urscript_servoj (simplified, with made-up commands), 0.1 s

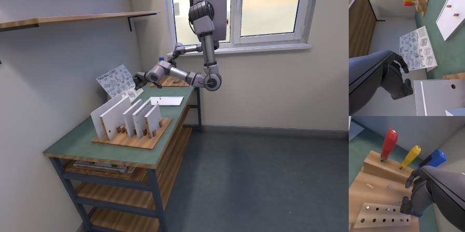R joints -11 45 102 24 -59 36, 432 -523 937, -5 1 -100, 93 -37 -5, 13, tips 15 27 109, 23 66 110, 5 43 74, -11 40 66, -27 37 60. L joints -15 9 128 34 -45 -81, 479 245 1025, 80 20 -57, -38 90 -21, 6, tips 16 -31 108, 22 -62 110, 5 -43 74, -11 -40 66, -27 -38 59. Torso joints 577. Base. Camera -94 1317 1417, 26 -84 -47, -97 -24 -11
right: servoj([-0.1910, 0.7787, 1.7732, 0.4224, -1.0252, 0.6251])
right: rq_move(221)
right: set_thumb([0.015, 0.027, 0.109])
right: set_index([0.023, 0.066, 0.110])
right: set_middle([0.005, 0.043, 0.074])
right: set_ring([-0.011, 0.040, 0.066])
right: set_little([-0.027, 0.037, 0.060])
left: servoj([-0.2653, 0.1524, 2.2276, 0.5871, -0.7820, -1.4157])
left: rq_move(238)
left: set_thumb([0.016, -0.031, 0.108])
left: set_index([0.022, -0.062, 0.110])
left: set_middle([0.005, -0.043, 0.074])
left: set_ring([-0.011, -0.040, 0.066])
left: set_little([-0.027, -0.038, 0.059])
set_torso([0.577])
set_base([0.000, 0.000, 0.0000])

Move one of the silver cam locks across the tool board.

right: servoj([-0.1255, 0.7005, 1.6868, 0.3018, -1.0614, 0.7294])
right: set_thumb([0.016, 0.027, 0.109])
right: set_ring([-0.011, 0.039, 0.066])
right: set_little([-0.027, 0.037, 0.059])
left: servoj([-0.2660, 0.1532, 2.2280, 0.5877, -0.7819, -1.4155])
left: rq_move(237)
set_base([0.000, 0.000, -0.0001])
